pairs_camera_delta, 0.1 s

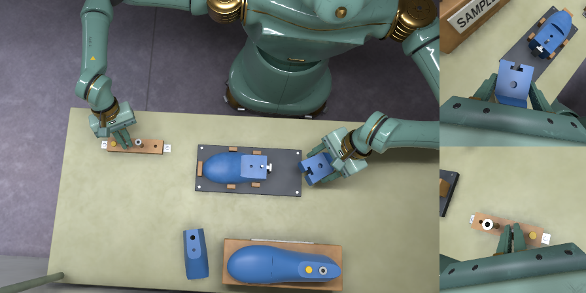R -264 -9 1105, 21 65 73, -92 38 -7, 6. L 260 52 1023, -43 40 81, -46 -87 19, 65. Base. Camera 1114, -1 -21 -98

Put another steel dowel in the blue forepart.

R: position x=+0 y=+0 z=+0 rotation rx=-0.1 ry=+0.0 rz=+0.0 grip=-6 | L: position x=-22 y=-3 z=-7 rotation rx=+0.1 ry=+1.4 rz=+9.4 grip=-10 | base forward=+0 left=+0 turn_left=+0.0
